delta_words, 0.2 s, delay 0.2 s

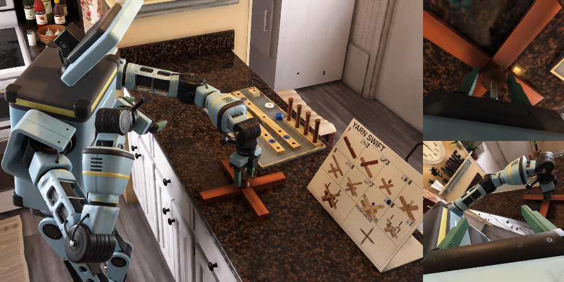R -181 799 1270, 30 40 86, 80 39 -46, 110. L 123 1155 1403, 0 100 2, 70 -1 72, 58. Base. Camera 1209, 0 58 82, 100 -1 0

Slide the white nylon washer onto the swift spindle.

R right 0 L up 2 cw 6 B500500500
